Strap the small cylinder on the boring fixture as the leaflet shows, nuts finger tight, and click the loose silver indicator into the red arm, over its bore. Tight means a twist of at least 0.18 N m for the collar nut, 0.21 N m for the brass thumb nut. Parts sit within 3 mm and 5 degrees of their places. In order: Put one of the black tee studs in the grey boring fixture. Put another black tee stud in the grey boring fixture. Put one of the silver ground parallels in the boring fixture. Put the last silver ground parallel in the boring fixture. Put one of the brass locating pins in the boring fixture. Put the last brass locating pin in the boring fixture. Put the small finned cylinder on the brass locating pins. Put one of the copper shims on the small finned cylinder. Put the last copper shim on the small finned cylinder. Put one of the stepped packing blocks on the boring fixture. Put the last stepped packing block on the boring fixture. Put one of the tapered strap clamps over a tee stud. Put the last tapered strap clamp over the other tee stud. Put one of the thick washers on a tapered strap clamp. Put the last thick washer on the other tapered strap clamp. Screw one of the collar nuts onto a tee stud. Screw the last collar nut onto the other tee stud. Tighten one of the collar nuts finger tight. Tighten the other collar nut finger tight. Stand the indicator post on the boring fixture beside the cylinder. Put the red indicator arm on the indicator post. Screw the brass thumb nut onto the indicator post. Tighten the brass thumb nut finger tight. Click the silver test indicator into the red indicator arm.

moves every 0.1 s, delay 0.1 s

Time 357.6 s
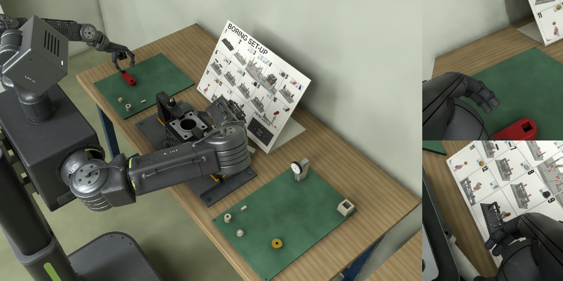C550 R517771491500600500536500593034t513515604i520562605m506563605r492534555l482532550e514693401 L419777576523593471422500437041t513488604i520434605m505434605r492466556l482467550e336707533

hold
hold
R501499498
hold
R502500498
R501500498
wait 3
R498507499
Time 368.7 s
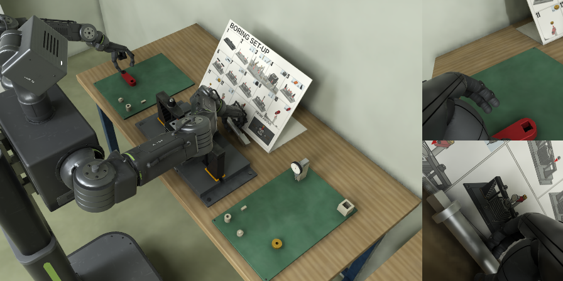C550 R525792510519596480587493548024t513520604i520558605m505557605r492534556l482533550e493721436 L419777576523593471422500437041t513488604i520434605m505434605r492466556l482467550e336707533

Rt500505500i500495500m500495500
Rt500504500i500495500m500499499
Rt500504500i500494500
Rt500504499i499497499m500496498
Rt501514495i498492497m500490497r500500498l500500498
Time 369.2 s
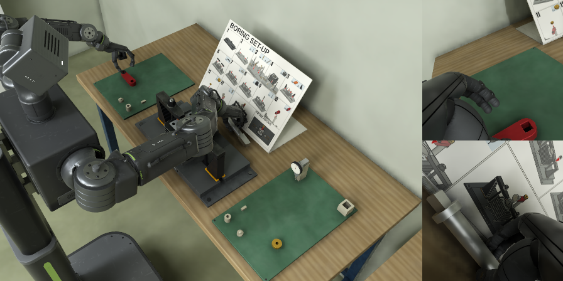C550 R525792510518596480587493548016t513525605i521553606m505555605r492534556l482533550e493721436 L419777576523593471422500437041t513488604i520434605m505434605r492466556l482467550e336707533

Rt502523491i498488495m499486495
Rt503525489i498487495m499486494r500500497l501500498
Rt503525489i498487495m499486494l501500498
Rr500500498
Ri498487495r500500498l500500498
Rr500500498l500500498
hold
Rr500500498l500500498
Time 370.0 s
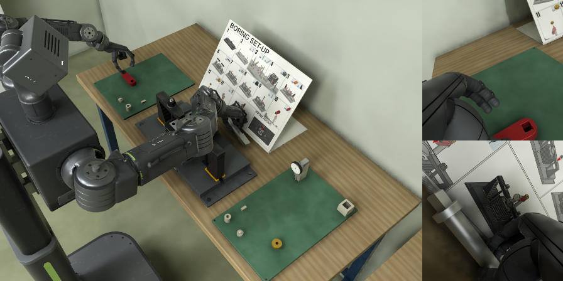C550 R525793510518596480587493549013t513527604i520552605m505553605r492533550l482533545e493721436 L419777576523593471422500437041t513488604i520434605m505434605r492466556l482467550e336707533

hold
R499494498
R498490497r500501498l500501499
R498487497
R498486497
R498488497
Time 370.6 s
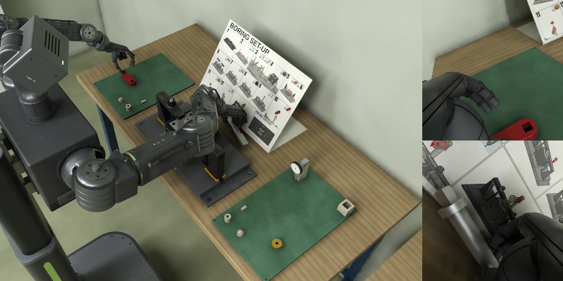C550 R525790509518596480587493548013t514526604i520552605m505552605r492534548l482534543e495720435 L419777576523593471422500437041t513488604i520434605m505434605r492466556l482467550e336707533

R498490498t500525490r500501499l500501499
hold
hold
hold
hold
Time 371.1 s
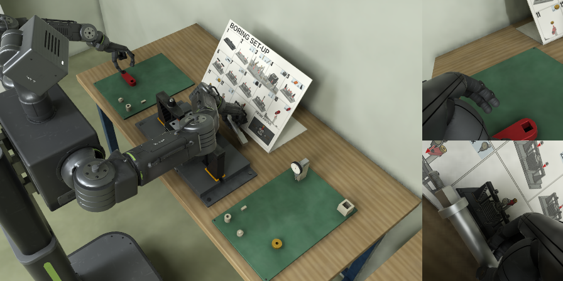C550 R525788509518596480587493548013t514526604i520551605m505552605r492535547l482535543e495719435 L419777576523593471422500437041t513488604i520434605m505434605r492466556l482467550e336707533

hold
Re499508498
hold
R499495497e501511495
R500491496e503502496
R499482493t499525489m500488495r499501500e508493493
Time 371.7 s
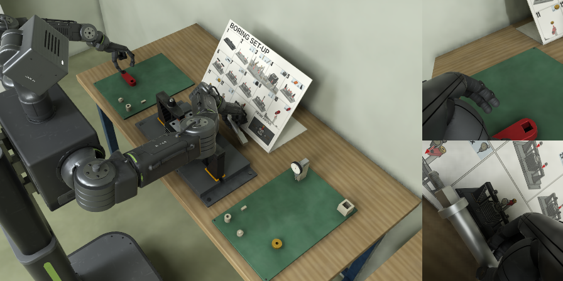C550 R525788509518596480587493548013t514526604i520551605m505552605r492535547l482535543e496721433 L419777576523593471422500437041t513488604i520434605m505434605r492466556l482467550e336707533

R498470491e512483490
R498460487501500500500e516472489
R499454484501501500500e517462485
R501454477501501501500e519458480
R503456469502501502500e522462472
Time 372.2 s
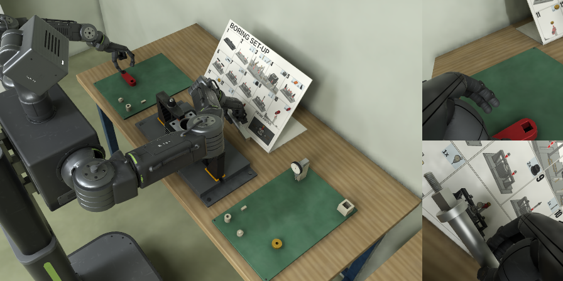C550 R524775505519596482587492548013t512526604i520551605m506553606r491536547l482535543e502711428 L419777576523593471422500437041t513488604i520434605m505434605r492466556l482467550e336707533

R508463460503502503500e524469461
R513471451504502503500e526477450
R516479445505503504500e525483443
R518484441506503505500e523488437
R519486440506503505500e519490435
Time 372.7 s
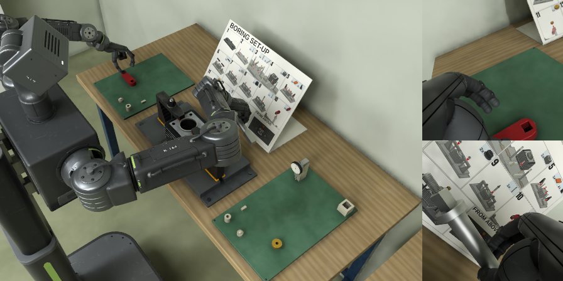C550 R529764488515598487589493546013t512526604i520551605m506553606r491536547l482535543e512701409 L419777576523593471422500437041t513488604i520434605m505434605r492466556l482467550e336707533

R519487440506502505500e515493433
R519488440506502505500e510494433
R519489440507502505500t503525489e505495432
R520490439508503505500e501499431
R520489439509503506500e496501431
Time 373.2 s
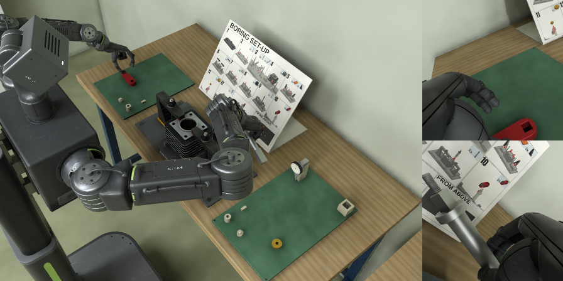C550 R538760464507600497591495542013t512526604i520551605m506553606r491536547l482535543e516699383 L419777576523593471422500437041t513488604i520434605m505434605r492466556l482467550e336707533

R520490441511503506500e491502429
R519494444513503507500e487505433
R518496450516502507500 Le501501501
R516498457518502508500
R515500463520502508500
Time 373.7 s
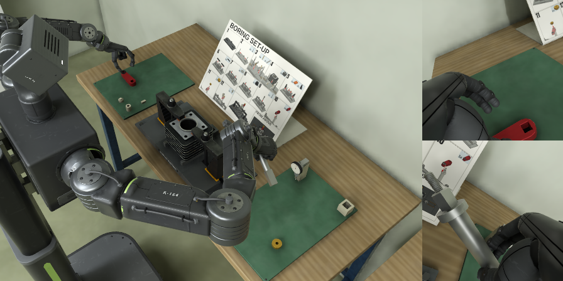C550 R544759446499599513592496539013t512526604i520551605m506553606r491536547l482535543e512702357 L419777576523593471422500437041t513488604i520434605m505434605r492466556l482467550e336707533

R514500467521502508500
R514502469521502507500
R513503469521502507500
R513503470521501507500t503525489m499486493
R513502470522501507500
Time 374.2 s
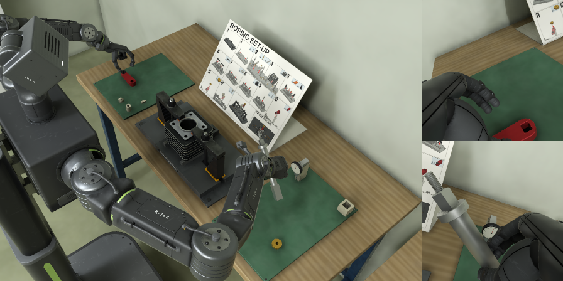C550 R549760435489591539593496536013t512526604i520551605m506553606r491536547l482535543e504706341 L419777576523593471422500437041t513488604i520434605m505434605r492466556l482467550e336707533

R513502470522501507500
R513503470522502507500
R512503471521502506500
R512503474519502505500
R511502476518502504500
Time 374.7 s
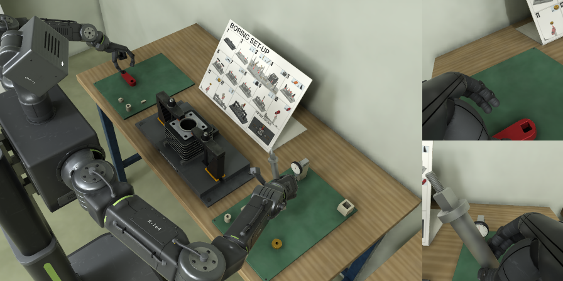C550 R554762426481575563594495534012t512526604i520550605m506553606r491536547l482535543e497707333 L420777576523593471422500437041t513488604i520434605m505434605r492466556l482467550e336707533

R510502480515502504500
R508502484513502503500
R507503487511501503500t505525489i498489496
R505502491511500503500e498513499 Le501499501
R503502495510499502500e498516501
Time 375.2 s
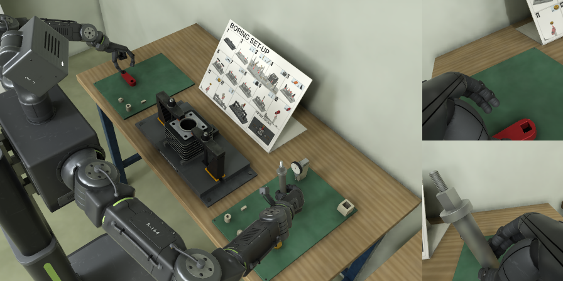C550 R557763420479562575595495531012t512527604i519550605m506553606r491536547l482535543e496710331 L419777576523593471422500437041t513488604i520434605m505434605r492466556l482467550e336707533

R502503496509500502500e497519500
R502503494509500502500e493526498
R502504493508501502500e491527498 Le502500500
R502505492509501503500
R503506491511501503500
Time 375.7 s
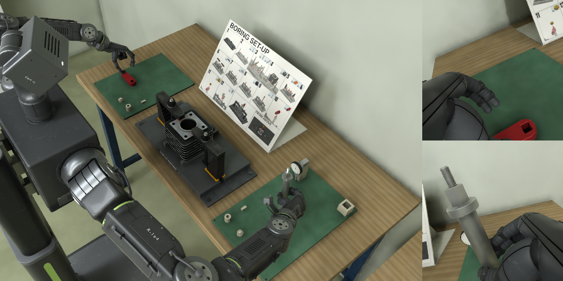C550 R558765419476552582595494531012t512527604i519550605m506552606r491536547l482535543e494718330 L420777576523593471422500437041t513488604i520434605m505434605r492466556l482467550e336706533

R504508492514500504500
R503508492514499504500
R503508493513500504500
Rt501514494i499493498m499492497
R500504498i499491497
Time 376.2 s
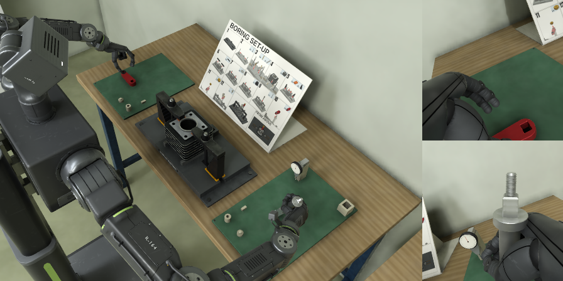C550 R560767416474537589595494530000t514540599i519546604m505542601r491536547l482535543e491730332 L419777576523593471422500437041t513488604i520434605m505434605r492466556l482467550e336707533

hold
Rt502513494i499490496m500494498
R498500500i498490496
Ri498489496
Rm499494497r500500499
Rt500505498i499494498m499498500r500501498l500501499
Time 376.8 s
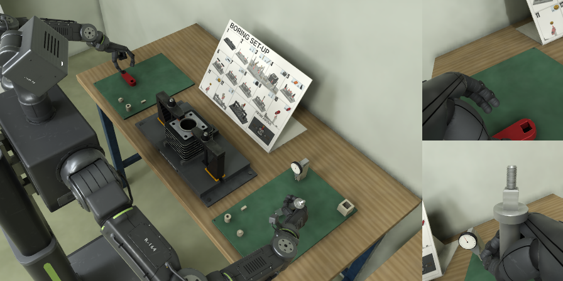C550 R560768416474536590595494530000t514540600i520545605m505541602r491536547l482535543e490731332 L419777576523593471422500437041t513488604i520434605m505434605r492466556l482467550e336707533

R498499501t499496502i500499500m500502502
R498499503t499494502i500500501m501504502r500501500l501500500
R496499505r500499502l501499502
R495499508t498493502i500500501m501503502r500497508l501497507e499506502
R493499510t498498502i500497500m500499502r500497509l500497508e498508502
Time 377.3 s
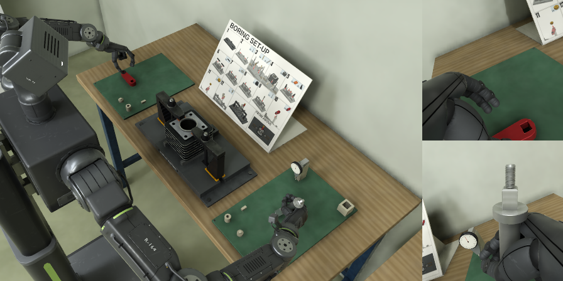C550 R560768417474536590595494530000t514535602i520545606m505543604r491536547l482535543e490732332 L419777576523593471422500437041t513488604i520434605m505434605r492466556l482467550e336707533

R493499511i500499499e497509502
R493499511i500499499m500498500l500500503
R494499510t501504500i500500499
R495500508t501506498i499495499m500496498l501500500
R495499507t502515494i497490497m499492496r500500498l501500498e498506502
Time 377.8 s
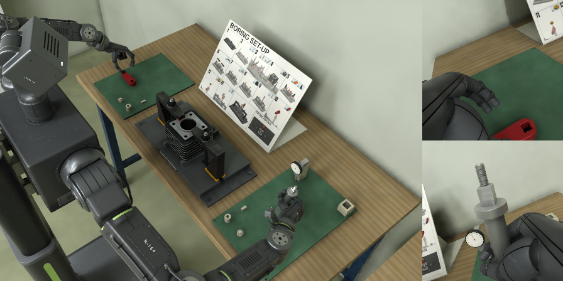C550 R557768421474536590595494530000t512534604i520544605m505543606r491534555l482533550e489734333 L419777576523593471422500437041t513488604i520434605m505434605r492466556l482467550e336707533

R496500505t502519491i497488496m499490494e498507502
R496499504t502517492i497490496r500500498l501500498e497508502
R497500503t502515493m500493496r500500498l501500498
R497499503t501514494m501496498r500500498
R498499503r500500498l500500498
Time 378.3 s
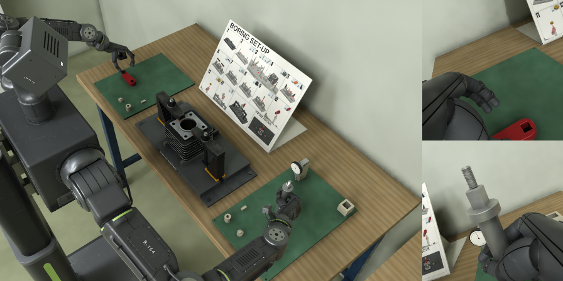C550 R556768423474536590595494530000t513537603i519542605m504536602r491534552l483533547e489736333 L419777576523593471422500437041t513488604i520434605m505434605r492466556l482467550e336707533

R498499503r500501498l500500498e498506502
R498499502r500501498e497508502
R497499502r500501498l500500498e497508502
R497499502t500514494r500501498l500501498e498506502
R498499502r500501498e498506502
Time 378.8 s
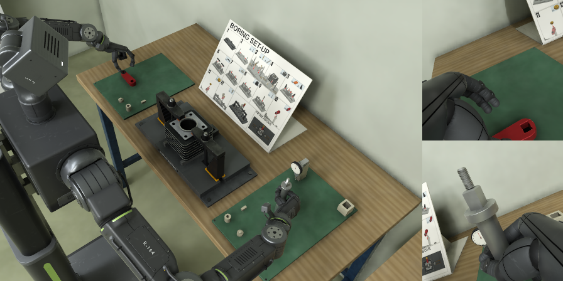C550 R556768425474536590595494530000t514536603i519542605m505536603r491535549l482533545e488738334 L419777576523593471422500437041t513488604i520434605m505434605r492466556l482467550e336707533

R498500502t499514494e498506502
R498500502l500501499e498506502
hold
hold
Rl500501500
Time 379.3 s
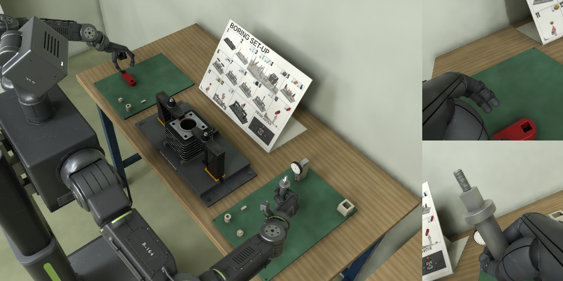C550 R555768426474536590595494530000t514536603i519542605m505536603r491537547l482534543e487740334 L419777576523593471422500437041t513488604i520434605m505434605r492466556l482467550e336707533

hold
Rt498514494
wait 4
R498500500
Rt497513494
hold
hold
R500499500
R501499501
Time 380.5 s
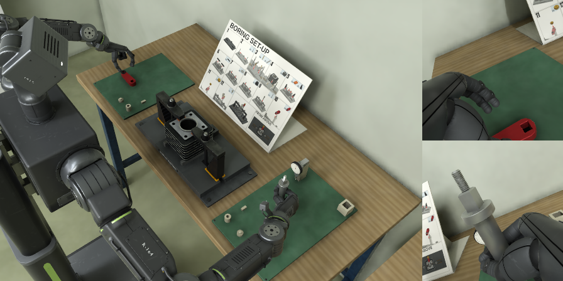C550 R555768426474536590595494530000t514536603i519542605m505536603r491537547l481535543e487740334 L419777576523593471422500437041t513488604i520434605m505434605r492466556l482467550e336707533

R502499502
Rt497510496i499493497
R501499501t499503499i500498499m500499500
R500499500500499500500t500499500i500501500m500501500
Rt500499500i499502500m500502500
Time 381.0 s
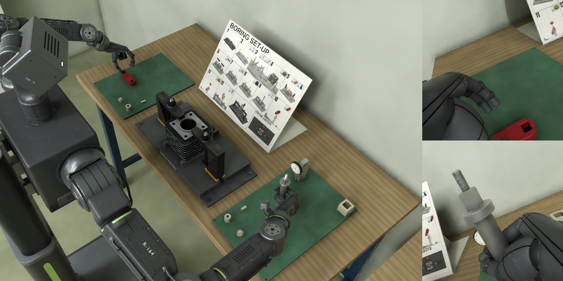C550 R556768426474536590595494530000t514536603i520542605m505536603r491537547l481535543e488740335 L419777576523593471422500437041t513488604i520434605m505434605r492466556l482467550e336707533

Rt499498500i499502500m500503500
Rt499497500i499502500m500503500
Rt499493500i500506500m501508501r500500501l500500501
Rt498486501i500512500m501516502r500499504l500500502
Rt498482501i500516500m500517502l500499503
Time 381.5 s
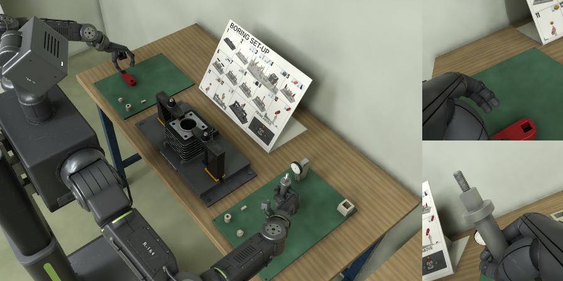C550 R556768426473536589595494531001t514531603i519547605m506542603r491536548l481535543e488740335 L419777576523593471422500437041t513488604i520434605m505434605r492466556l482467550e336707533

Rt499480501i500518500m500523502r500499504l501498505
Ri500514500m500517501l501499503
Rt500493500m500512501r500499503l500500502
Rr500500502l500500501
Rr500500502l500500501
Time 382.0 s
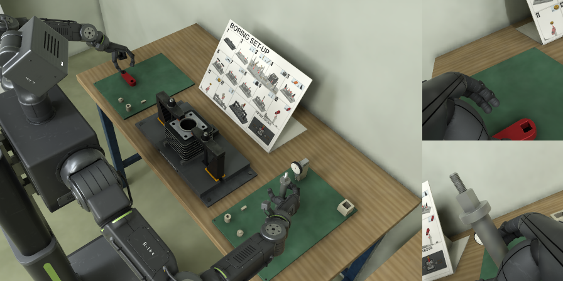C550 R556768426473536589595494531045t513510605i519568606m506568605r492535553l482534548e488740335 L419777576523593471422500437041t513488604i520434605m505434605r492466556l482467550e336707533

Rr500500502
R500499497l500500501
R501499495r500499502
R502499492r500499501
R502498489
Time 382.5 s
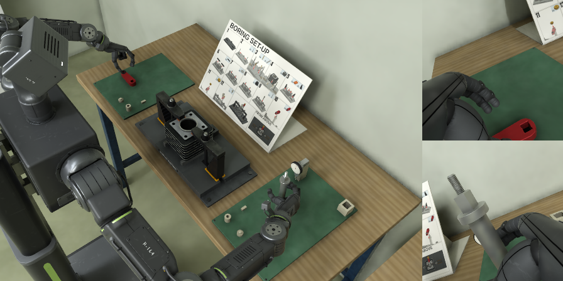C550 R556768426473536589595494531046t513510604i519569606m506569606r492534556l481534549e488740335 L419777576523593471422500437041t513488604i520434605m505434605r492466556l482467550e336707533

R503497487l501499501e495504499
R503497484
R505495480
R506494475
R506493475
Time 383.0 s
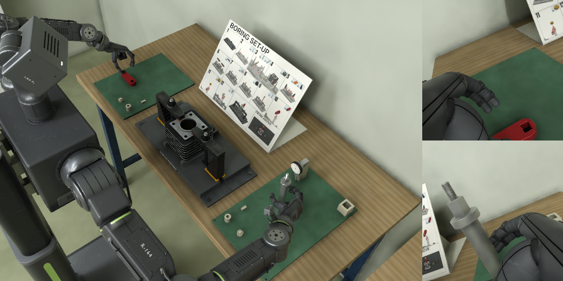C550 R558767419473536589595494531046t513510604i519569606m506569606r492534556l482533550e486740334 L419777576523593471422500437041t513488604i520434605m505434605r492466556l482467550e336707533

R506493477
R503495484
hold
R500498496
hold
